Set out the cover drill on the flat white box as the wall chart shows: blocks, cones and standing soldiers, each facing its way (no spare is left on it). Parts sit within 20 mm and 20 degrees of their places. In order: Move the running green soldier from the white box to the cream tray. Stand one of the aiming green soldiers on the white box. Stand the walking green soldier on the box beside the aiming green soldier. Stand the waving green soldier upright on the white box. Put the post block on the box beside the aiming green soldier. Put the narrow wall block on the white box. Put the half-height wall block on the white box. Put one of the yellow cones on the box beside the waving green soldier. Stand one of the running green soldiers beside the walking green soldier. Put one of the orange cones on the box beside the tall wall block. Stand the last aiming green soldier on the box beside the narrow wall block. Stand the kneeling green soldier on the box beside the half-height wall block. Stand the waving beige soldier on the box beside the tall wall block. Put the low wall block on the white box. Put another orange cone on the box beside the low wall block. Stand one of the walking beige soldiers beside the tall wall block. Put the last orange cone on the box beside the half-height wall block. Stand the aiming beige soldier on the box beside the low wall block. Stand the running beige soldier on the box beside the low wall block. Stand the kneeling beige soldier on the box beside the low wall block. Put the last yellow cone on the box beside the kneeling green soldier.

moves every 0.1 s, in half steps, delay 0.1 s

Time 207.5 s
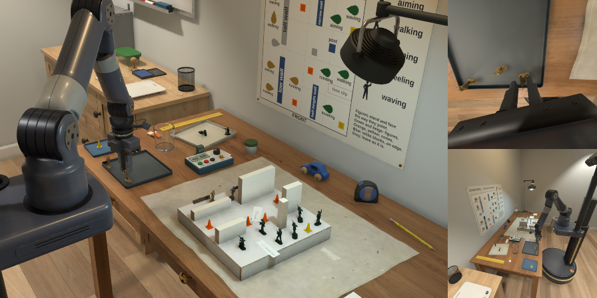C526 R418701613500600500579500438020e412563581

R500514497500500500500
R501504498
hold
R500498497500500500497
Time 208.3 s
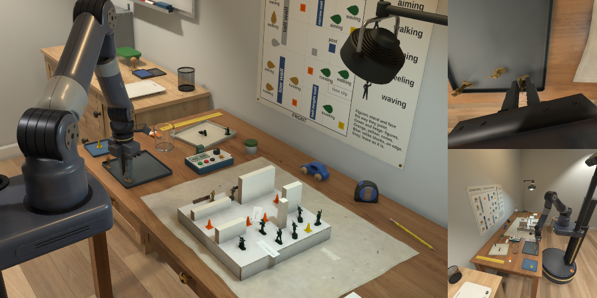C526 R418703612500600500579500438013e413566583

R500500500500500500497
hold
R500500497
R500496497
R500480497
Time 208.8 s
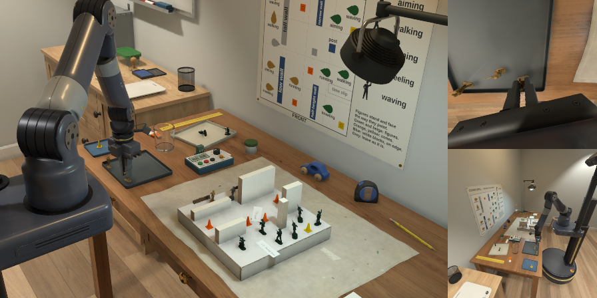C526 R418703613500600500579500438012e413566583

R501460498500500500496
R501440498500500500509
R501428498
R500436497
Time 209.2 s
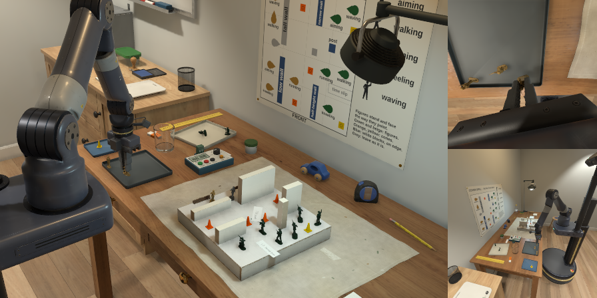C526 R419698613500600500579500438011e412560579

R500456497
R500478500
hold
hold
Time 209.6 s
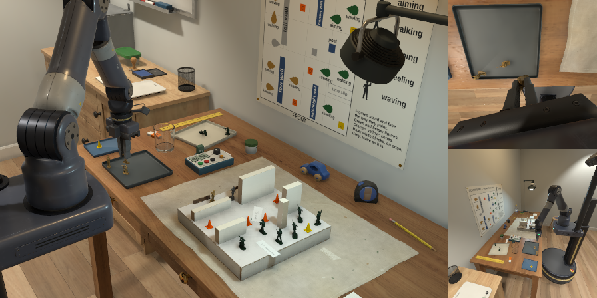C526 R418686613500600500579500438012e411553573

hold
R511480488502502501500
R525464476502504501500
R552470454500506500500
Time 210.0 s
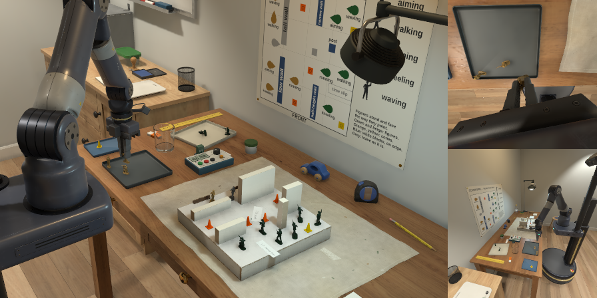C526 R419684612500600500578500438012e411552572

R576490434498510499500
R589498424500512500500
R593498417500512500500
R596498417498512499500
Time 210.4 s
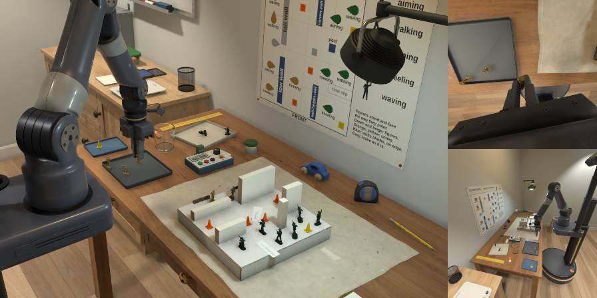C526 R432681602500600500575500434012e420547563

R596500417498512499500
R596500417500512500500
R593498417500512500500
R596498417500512497500
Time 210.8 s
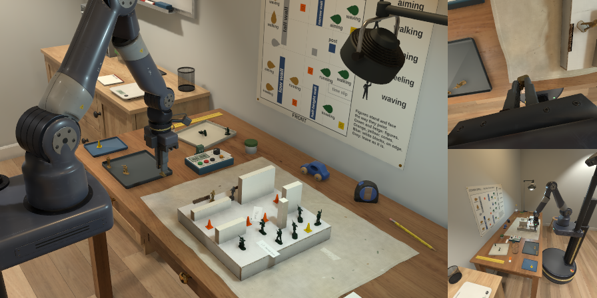C526 R455681582499600500568501426012e434546553

R595500419500512497500
R595500419498512499500
R595500419498512499500
R597500420498512499500
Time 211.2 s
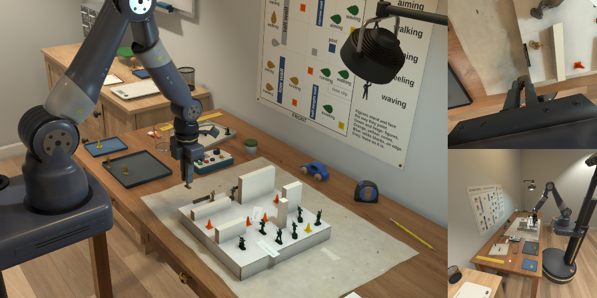C526 R476680564499600501561501420012e446547542

R597502420498512499500
R586510427498510499500
R574524438498508499500
R546542462498506499500
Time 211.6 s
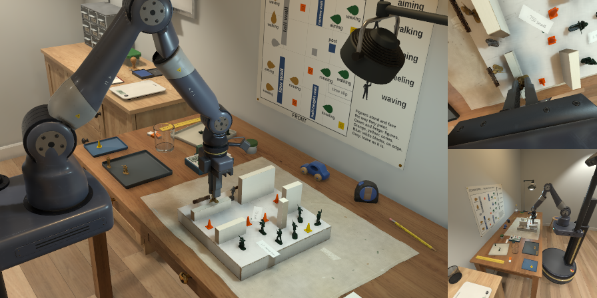C526 R494681549500600500554501416012e457550531

R515550486
R501540498
R499524502
R499510502
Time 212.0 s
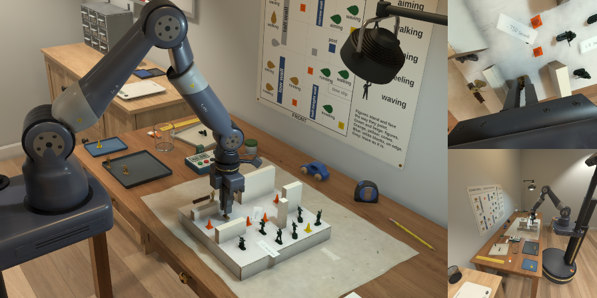C526 R502690542500600500551500414012e465558530

R498502499500500500510
R498500499500500500508
hold
hold
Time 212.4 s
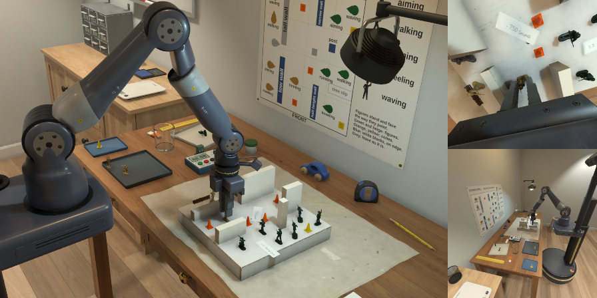C526 R502692542500600500551500414020e465559530

hold
hold
hold
hold
R498498499
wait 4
R498496499
R498478499
R495458504500498500500
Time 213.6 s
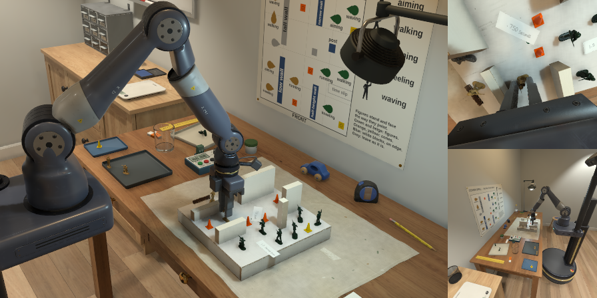C526 R502692542500600500551500414020e465559530

R476452522500484500500
R453456543502470501503
R431472563502456501500
R418490577500446500500
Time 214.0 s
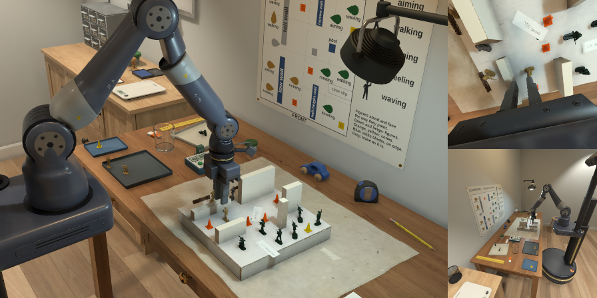C526 R499684546500600500558500419020e458552532

R415500581500444500500
R413500580500444500504
R413498580502444501500
R412498582502442501500
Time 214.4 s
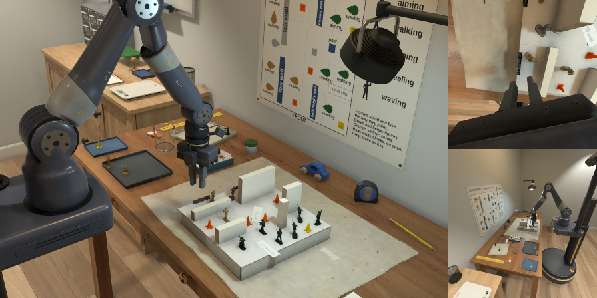C526 R481682562500600499585499447022e447548543

R414500583502442501500
R415500581502444501500
R415500581502444501500
R415498581502444501503
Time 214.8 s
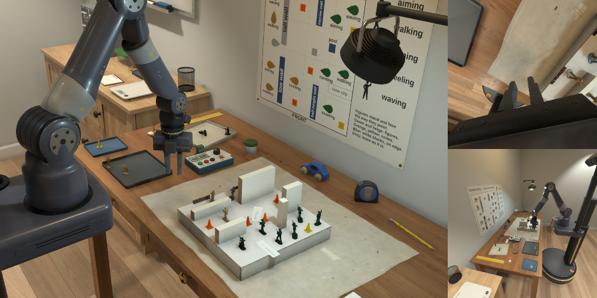C526 R462682580500600500599499488024e436548554

R414498583502442501500
R414500583500442500500
R415500581499444502500
R415500581500444503500
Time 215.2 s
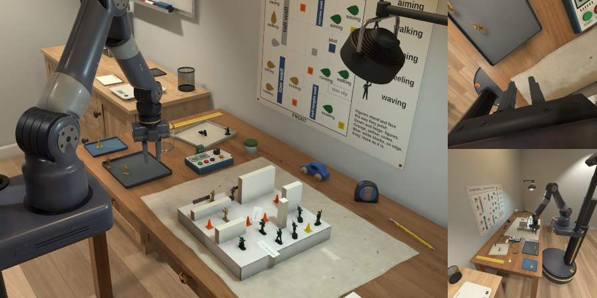C526 R443682598501600500595499531027e424549564

R415500581502444501500
R417502578502446501503
R432516564502454501500
R450530548502466501500
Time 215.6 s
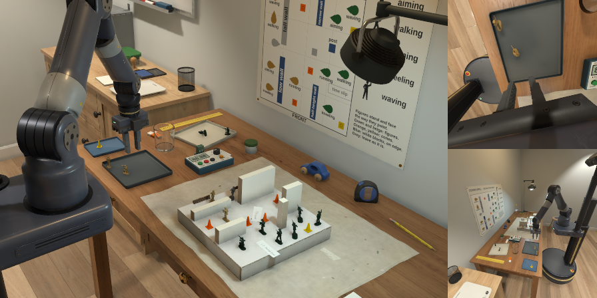C526 R422682619501600500570500571030e412553573

R475536524502482501500
R492532507
R501518498
R501504498
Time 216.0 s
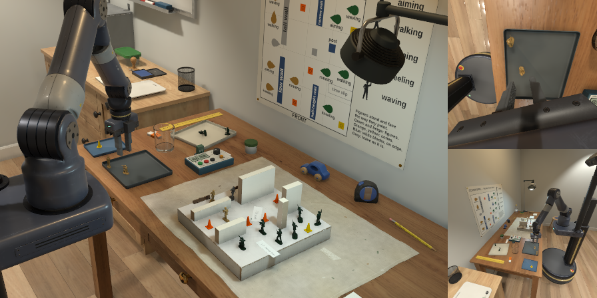C526 R415689625500600500557500582030e409560579

hold
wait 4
R502498497
hold
hold
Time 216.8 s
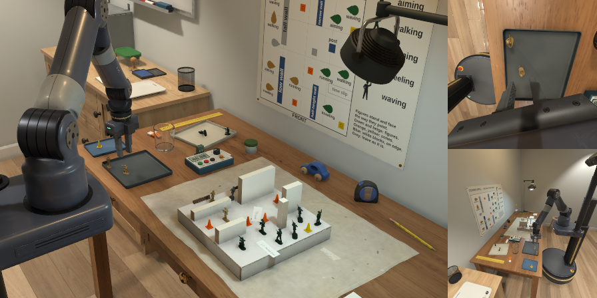C526 R415690625500600500558500582030e409560580

hold
R500520497500498500497
R500542497
R500554497500498500496
R500554497
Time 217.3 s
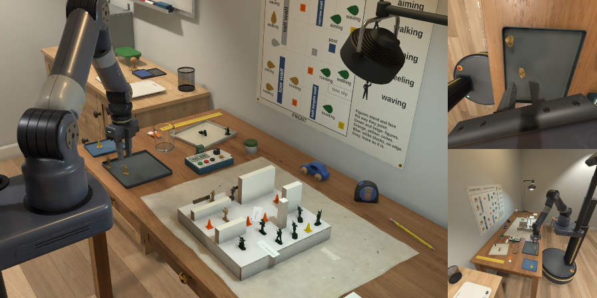C526 R415694625500600500557500582027e409564582

R500542497500500500497
R500528497
R498512499
hold
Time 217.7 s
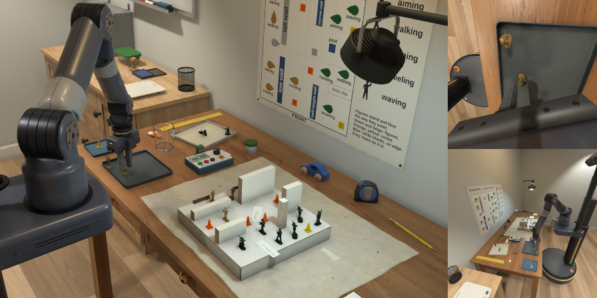C526 R415704625500600500557500582023e410571587

R501498498
R501500498500500500497
R501500498500500500496
R500498497
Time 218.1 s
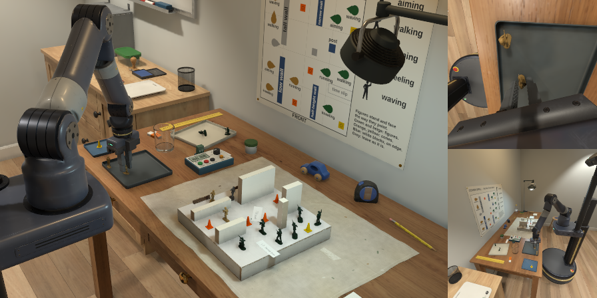C526 R415705625500600500557500582020e410571587

R500498497502500501497
hold
R501498498500500500497
hold
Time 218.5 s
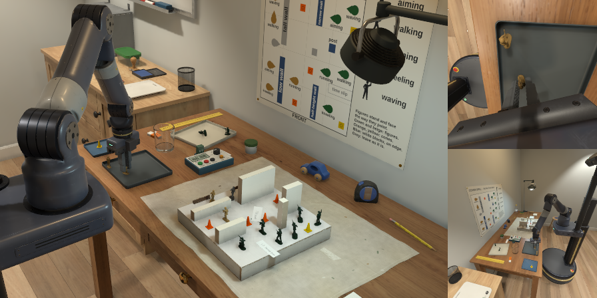C526 R415705625500600500557500582016e410571587

hold
R498496499
R498480499
R501460498
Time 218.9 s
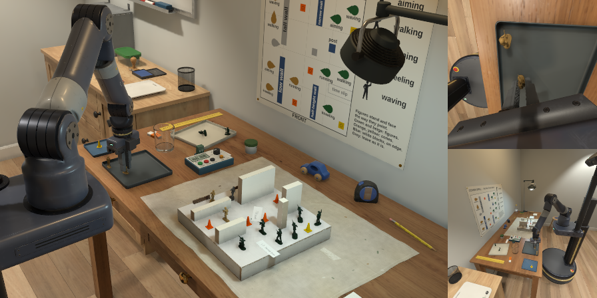C526 R415704625500600500556500583014e410571587

R501440498
R500428497
R500436497
R501454498
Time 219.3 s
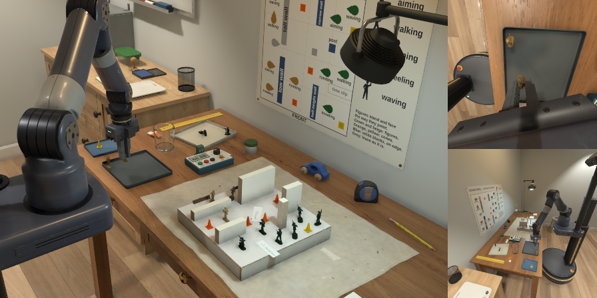C526 R415693625500600500556500583014e409562581

R501478498
hold
hold
R505484494500508500500
R511470486500518500500
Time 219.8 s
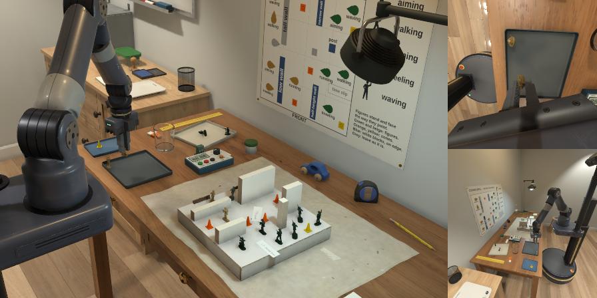C526 R415687625500600500556500583014e409558578

R525472469500540500500
R539484454500564500500
R548492446501576498500
R550496442501580498500
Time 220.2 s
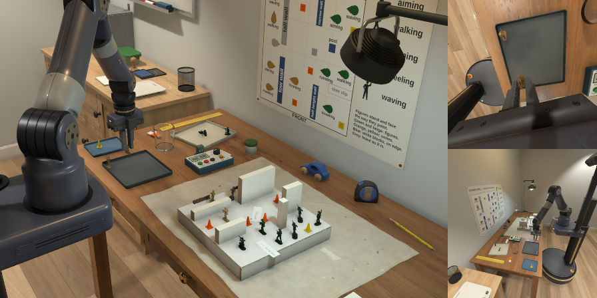C526 R419682621500600500573500568014e412553573

R550498442500582500500
R553498442500582500500
R550500442498580499500
R550500442498582499500
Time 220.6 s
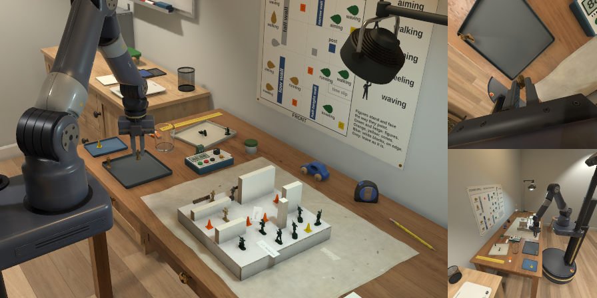C526 R432682607500600500600500506014e419550567

R551498441500584500500
R551498441501582498500
R551498441500582500500
R552498444500582500500
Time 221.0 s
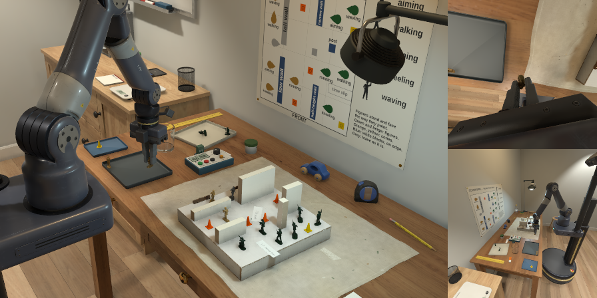C526 R443682595500600500584500446014e426548561

R550500442498580499500
R551500441498582499500
R550498442498582499500
R550498442500582497500
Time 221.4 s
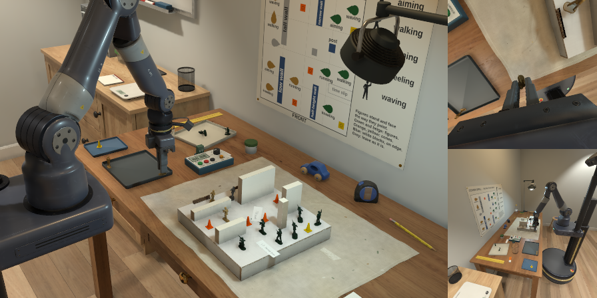C526 R454682583500600500537500407014e434547555

R550500442501582498500
R550500442500582500500
R550500442498582499500
R549504444498580499500
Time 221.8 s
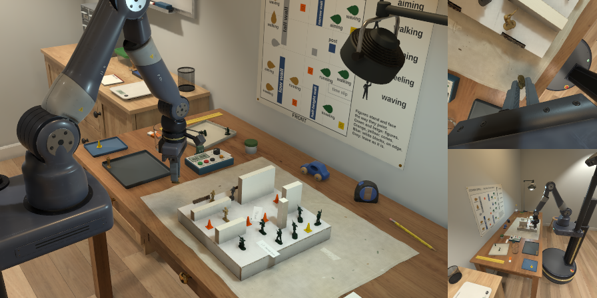C526 R466682570499600500475500403014e441546547

R548518446498578499500
R544532451498570499500
R531540465501548498500
R513542482501524498500
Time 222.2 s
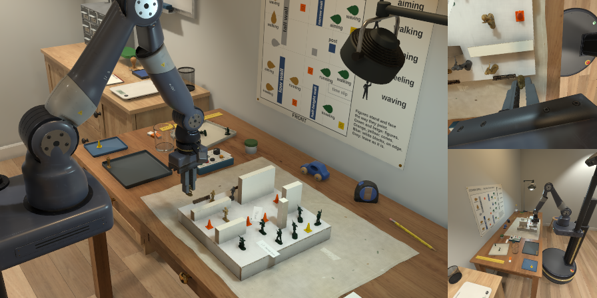C526 R476686559499600500426499433014e450549542

R504532495
R501520498498502499500
hold
R498502499500500500507
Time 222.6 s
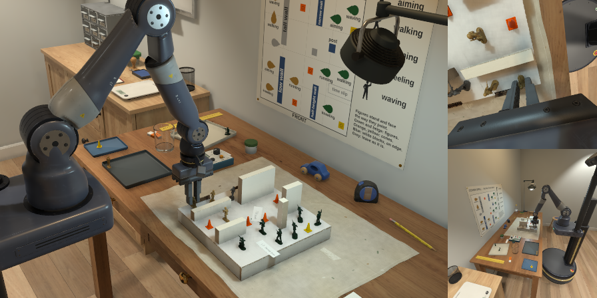C526 R478693556500600500419500442014e456555543

hold
hold
hold
hold
